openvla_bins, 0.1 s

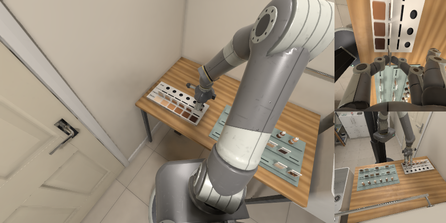R 202 -38 908, 7 47 88, 56 -75 36, 0, tips 0 -13 175, 30 106 172, 0 10 177, -30 96 176. Base. Camera 893, 0 -55 -84

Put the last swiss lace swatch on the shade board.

127 130 133 128 128 128 0 128 128 128 128 128 128 128 128 128 128 128 128 128 128 128
